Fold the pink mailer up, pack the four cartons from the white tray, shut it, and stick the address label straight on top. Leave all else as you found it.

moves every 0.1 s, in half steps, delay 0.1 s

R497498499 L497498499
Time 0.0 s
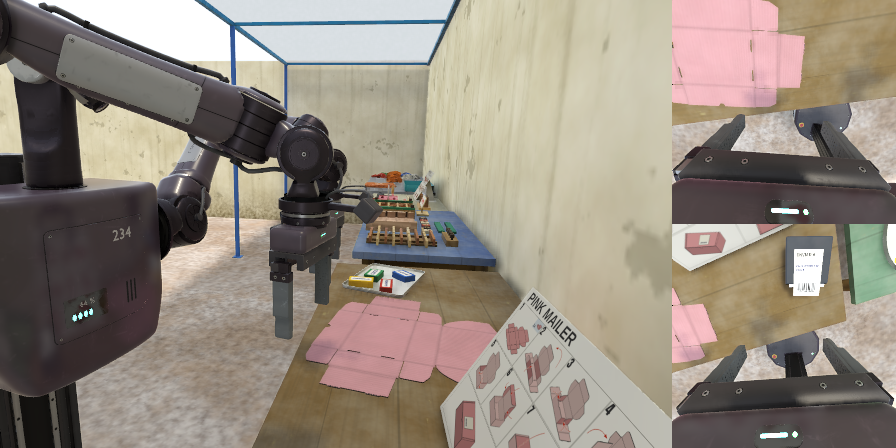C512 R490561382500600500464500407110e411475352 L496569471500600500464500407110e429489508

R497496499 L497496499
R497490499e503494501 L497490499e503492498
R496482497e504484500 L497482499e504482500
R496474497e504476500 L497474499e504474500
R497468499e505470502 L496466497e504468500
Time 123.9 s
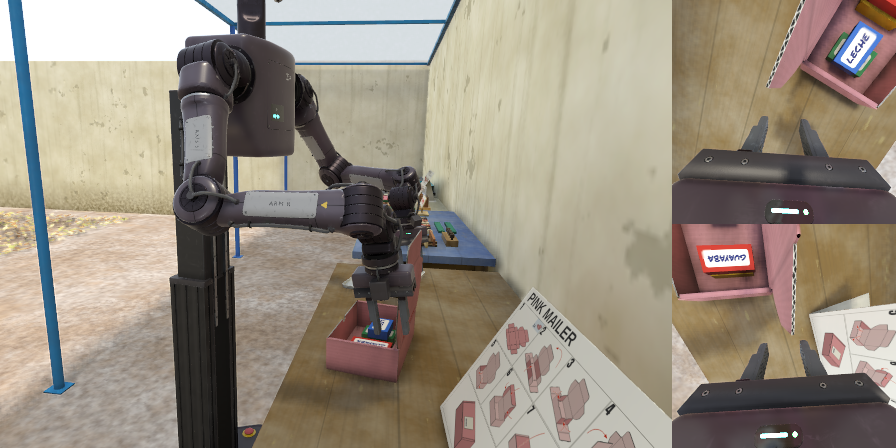C512 R529592439520598504593483467045e441532439 L559595543515598486401514492045e500528613

L516492487504536495500
L517490486504536495500
L516488484503536498500
L515488485503534498500
L509492491501522497500
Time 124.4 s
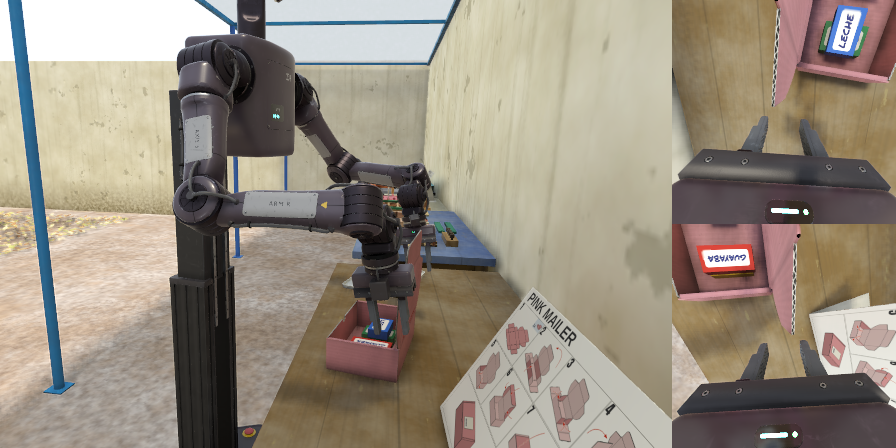C512 R529592439520598504593483467045e441532439 L564592539513598485406517530045e509524609

L501496497
hold
hold
R505500522500498500500 L489500481
R514500542 L483500461
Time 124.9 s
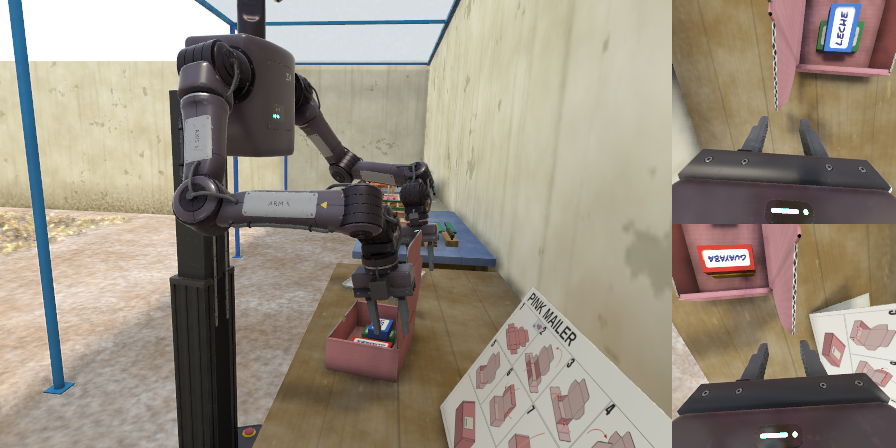C512 R529592439520598504593483467045e441532439 L564592538513598484407518533045e509524609

R520498548e524510526 L481498453500498500500
R518498545e523510524 L483498457
R509498529 L487498473
hold
hold
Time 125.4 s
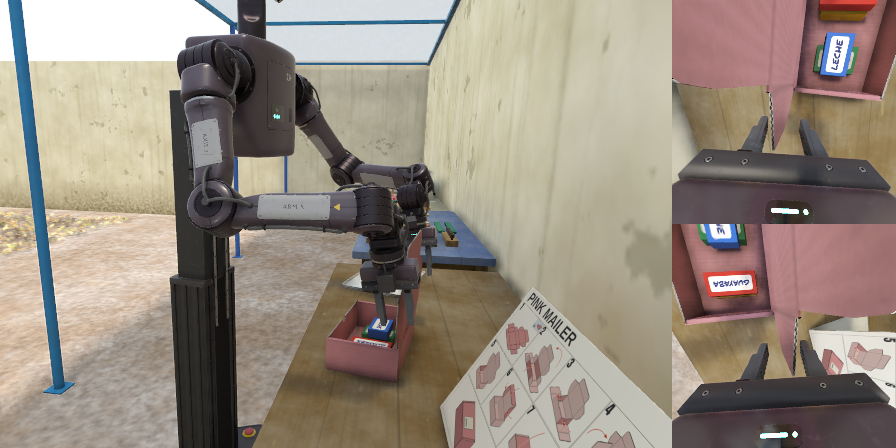C512 R534592449520598504593483467045e445534443 L561592528513598484407517532045e510526602

R497498502500500500460 L499500503500500500460
R497498502500500500460 L498500501500500500460
R498498501500500500460 L498498501500500500460
hold
R498498501500500500468 L498498501500500500462
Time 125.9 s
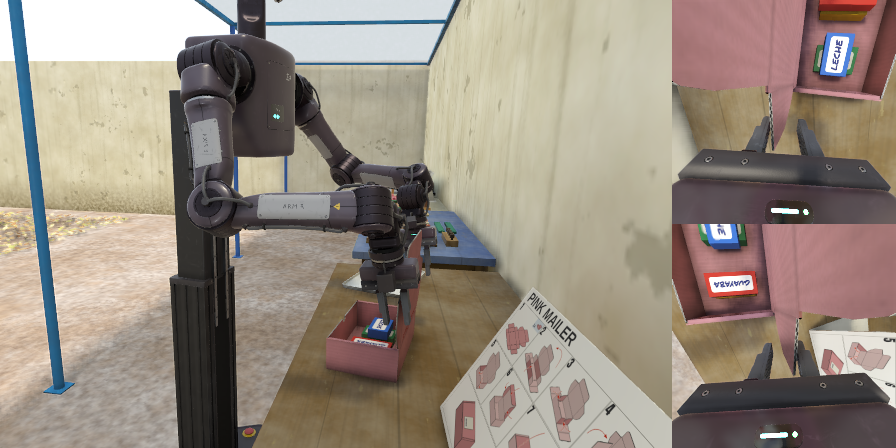C512 R533592449519598504593483467025e445534443 L561592528513598484407517532031e510526602

hold
R500498500501500497500
hold
hold
hold
R495496503501502497500 L495498503499498498500
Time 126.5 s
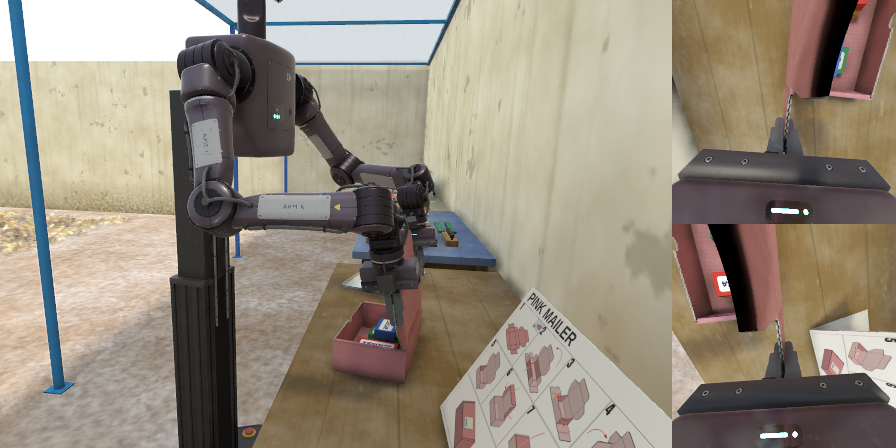C512 R533593449519598504593483468002e445534443 L561592528512598484407517532002e510526602

R478500510503516496500 L477500508497484499500
R460502515506530494500 L459502513496470500500
R460502518507534496500 L458502512494464501500
R471502514507534496500 L470502508494464501500
R483504511507536496500 L481504504494464501500
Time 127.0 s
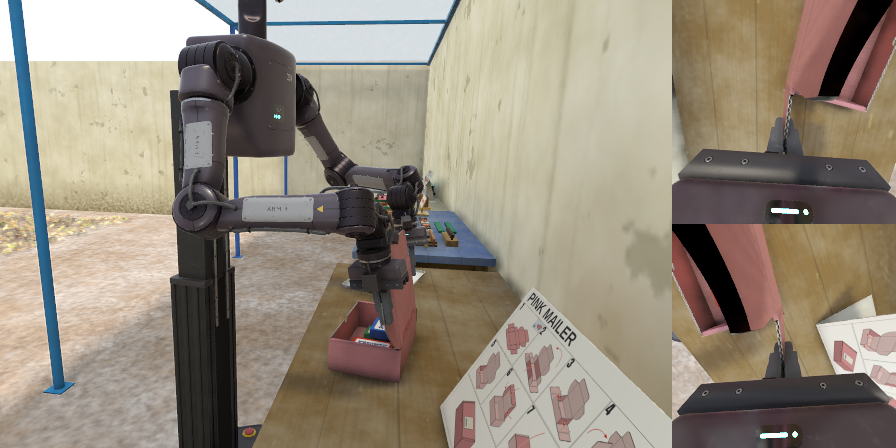C512 R527593452522597503585482450002e436536446 L554593530516597483403518514002e504528607

R488504511507536496500 L484504500494464501500
R486502512507536496500 L483502498494462501500
R487502514506536494500 L483502498494462501500
R485502515508536493500 L480502497493464499500
R486502517508536493500 L480502497494464501500
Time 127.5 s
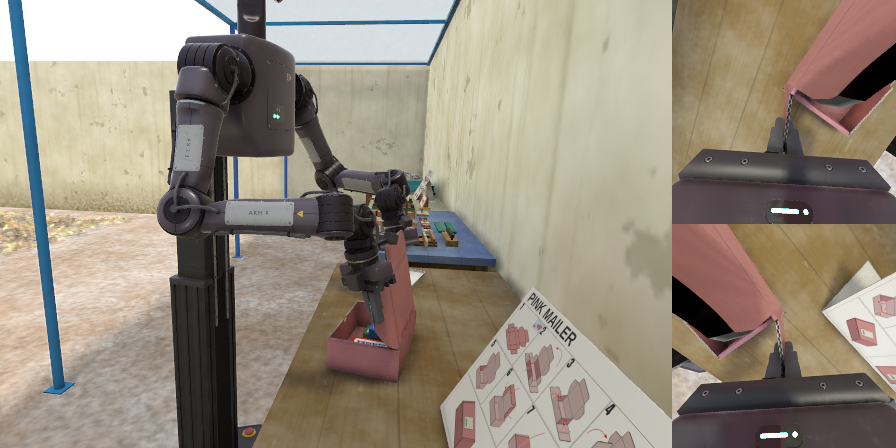C512 R524594455526597500562483424002e427538451 L550594530521596483404517479002e496532609

R488502516508536493500 L481502495494464501500
R491502517506536494500 L483502494494464501500
R491502517507534496500 L483502494492464502500
R492502518507534496500 L483502494492464502500
R492502518508536493500 L483502491492464502500
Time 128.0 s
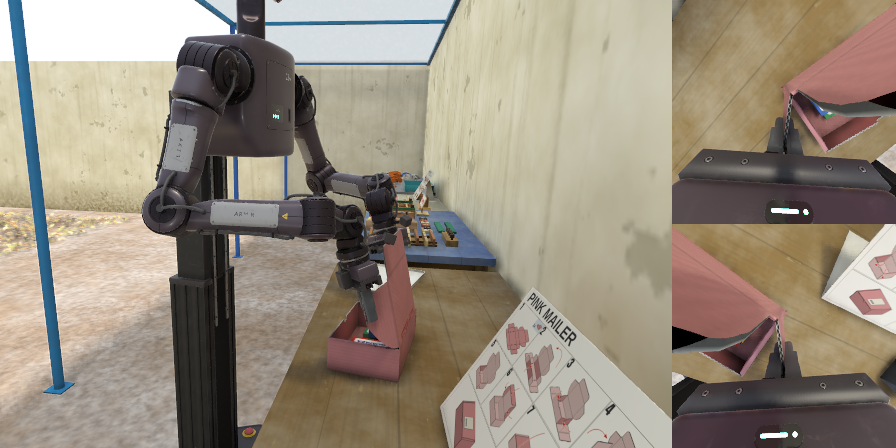C512 R521595459530595496532486406002e419538454 L545595528526595484417514446002e489534610

R494502517508536493500 L485502490492464502500
R495502516508534493500 L485502490492464502500
R496502518508534493500 L485502490492464502500
R496502518508536493500 L487500489492464502500
R498502517508536493500 L488500486492464502500
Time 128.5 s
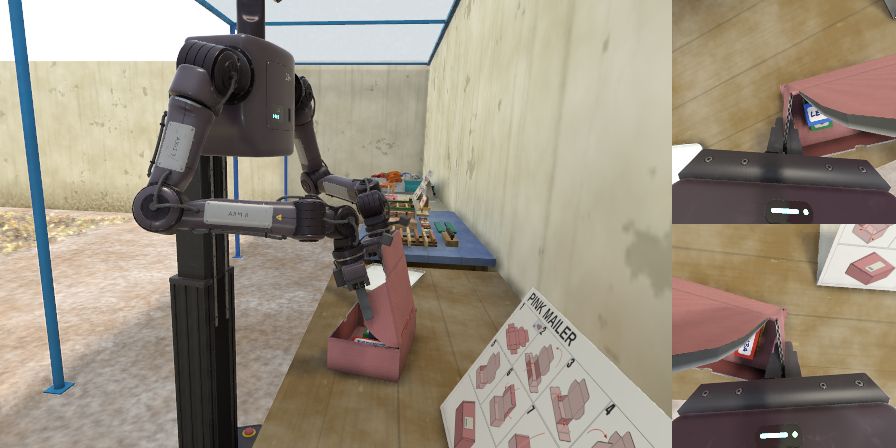C512 R520596463532594492498492400002e415537454 L542596525531594486440507420002e484535611

R500500516508536493500 L489500485492464502500
R503500517508534493500 L490500487492466502500
R503502517507534492500 L490502490491468500500
R502504515505530488500 L490504490491472496500
R494510510498516480500 L487508493489484485500e546474529
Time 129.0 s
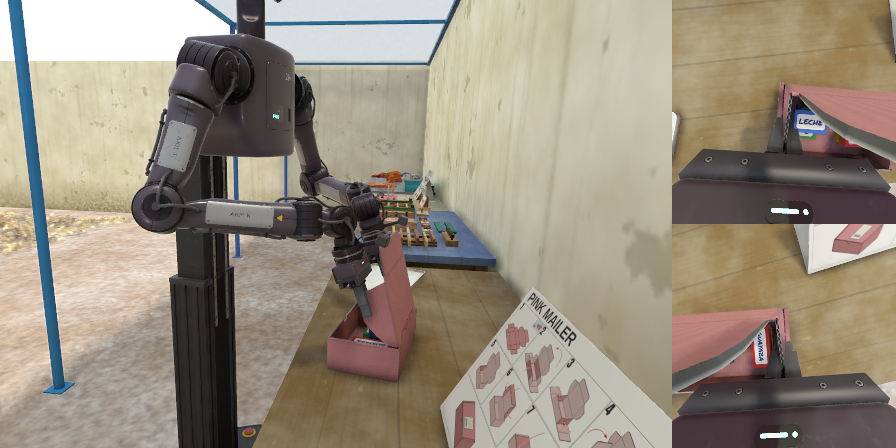C512 R521596468533593488465500406002e415536452 L539596522534593488469499405002e484536609

R486518508492502473500 L481516499490496474500e568456540
R480524504488496470500 L478522505490504469500e571458525
R480526504487496468500 L479526507491506468500e552476499
R481528504487496468500 L482526508492506465500e533494477
R480528502484494468500 L483528507492506465500e519506464
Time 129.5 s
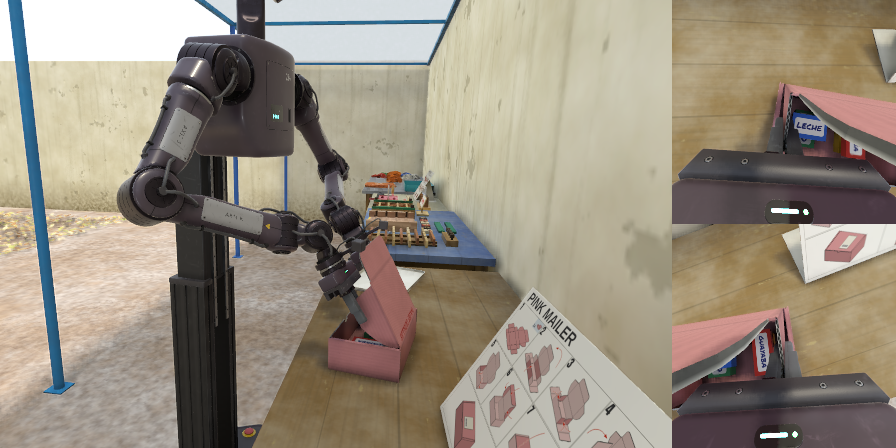C512 R518601470555581480461503408002e419527433 L536601522555581481473496404002e500527616

R482530501484494468500 L486528508492504465500
R488530502485496469500 L488530507491502468500
R490520503490498478500 L491520505494500476500
R495508503497500490500
hold
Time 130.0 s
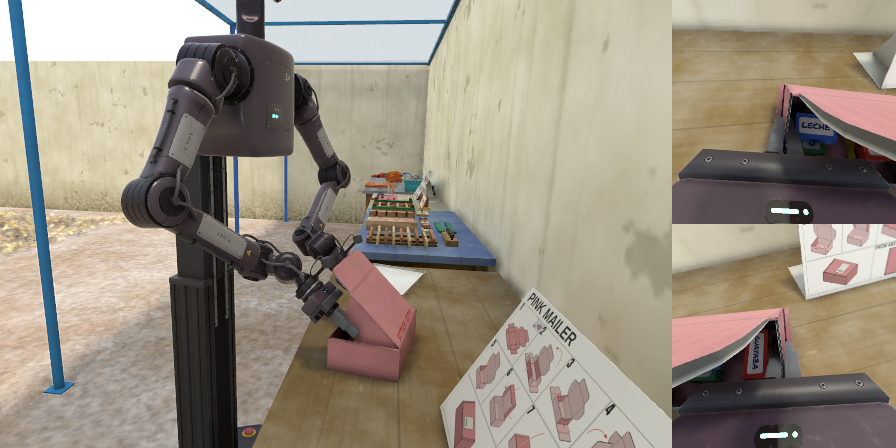C512 R515608470576559473467500406002e419531438 L533608524576559474468499405002e500531606

R499500503
L499498503500500500520
hold
hold
hold
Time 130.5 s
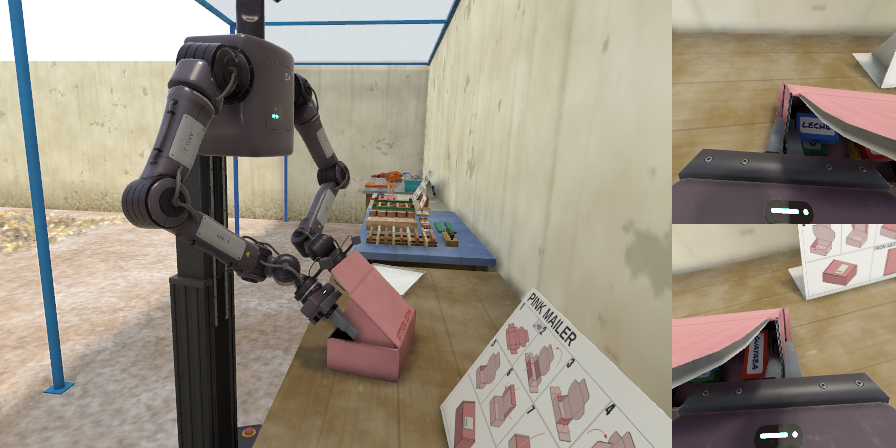C512 R515609470576559473466501406002e419531439 L533609524576559474468499405006e499531606

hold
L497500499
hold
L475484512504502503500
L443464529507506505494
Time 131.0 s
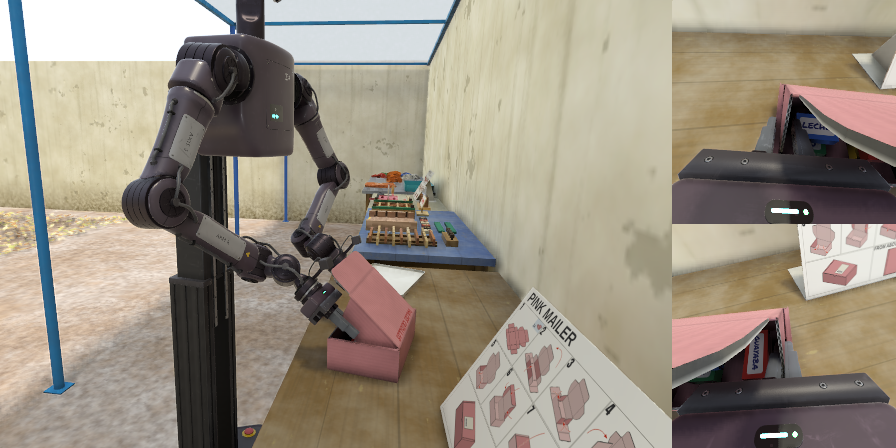C512 R515609470576559473466501406002e419531439 L533608524576559474468499405022e499531606

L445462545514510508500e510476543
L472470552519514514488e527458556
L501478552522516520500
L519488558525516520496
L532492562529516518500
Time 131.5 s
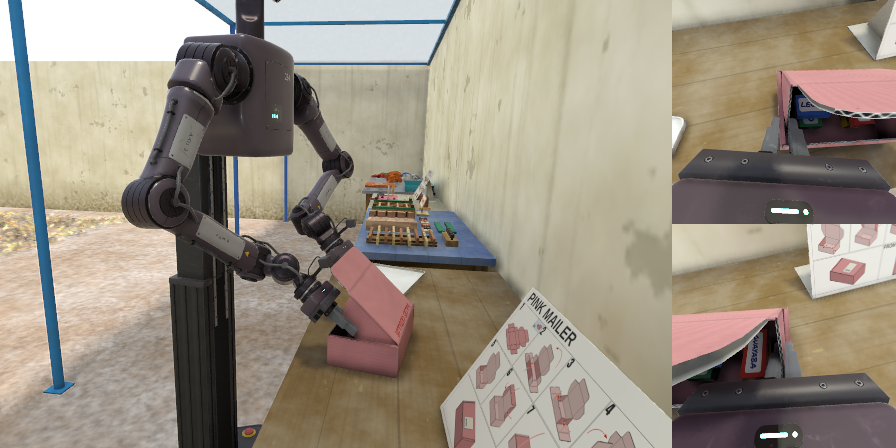C512 R515608474577559476469503405018e419531440 L525600534562574473453508412007e504520622

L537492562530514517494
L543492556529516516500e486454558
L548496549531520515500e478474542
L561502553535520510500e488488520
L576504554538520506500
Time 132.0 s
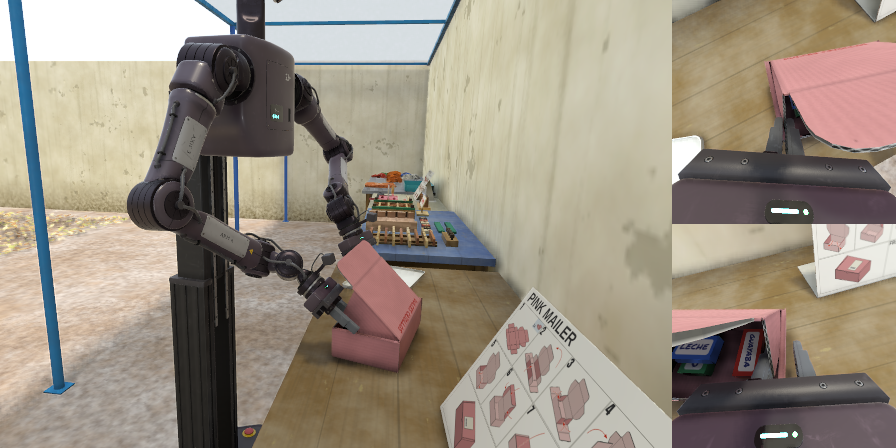C512 R517607478577560477468504405012e420533442 L532597536543586472431511428004e503511633

R497500495500500500511 L495500503499494498500e500500500
R493502495
hold
hold
hold
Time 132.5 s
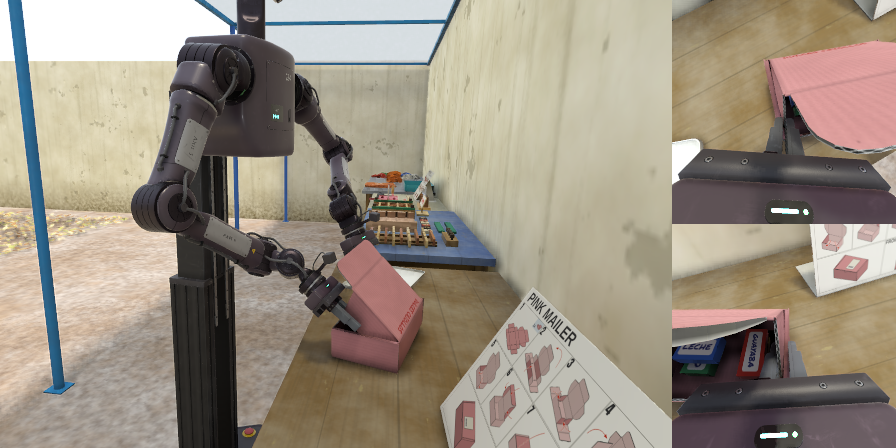C512 R516608478576560475465504406018e420534444 L531597536544585472434510425004e502512632

L496500500
R500498500500498500477 L496502500502502499500
L488506500498492501500
L481510499496484500500
R497500499498500501500 L477510499494478501500
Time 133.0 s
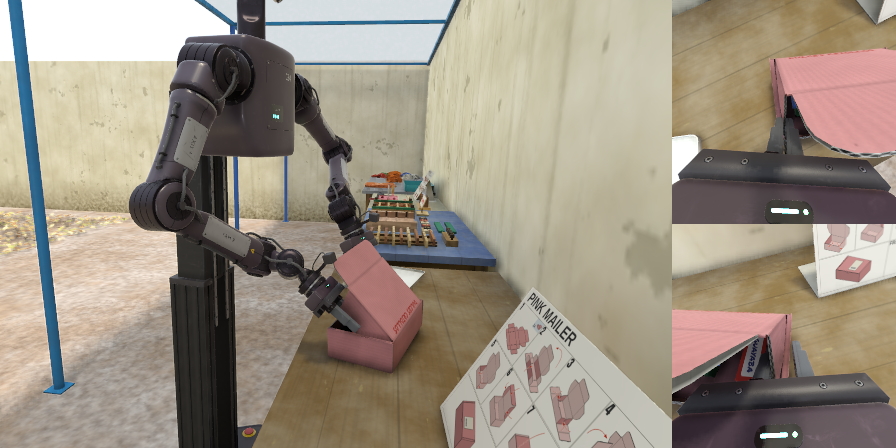C512 R517608478576560476468504405023e420533442 L530598536546585473440507420002e501513632

R497500499497500499500 L478510501494476501500
L482512501494476501500
L492514502494476501500
R495500507502490499500 L499516498496478500500
L501516497497480499500
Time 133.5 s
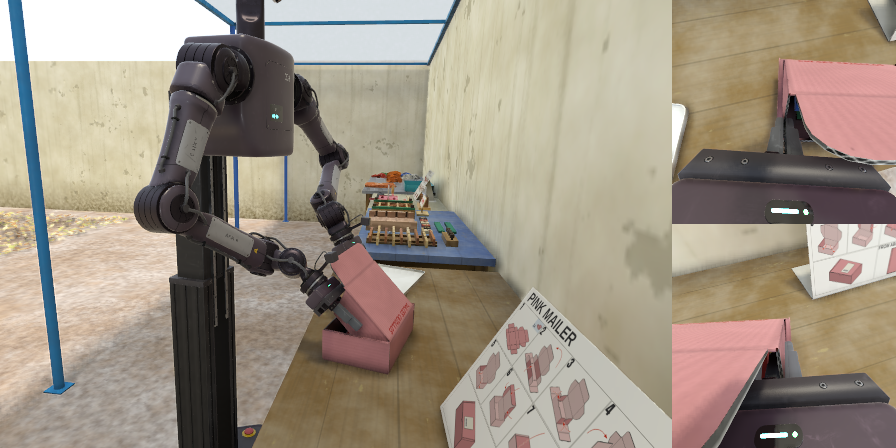C512 R517607477574560470463500407002e421535445 L525601536549584478457501410002e499517629

L503510496500488500500
L504506500503494501520
hold
hold
hold
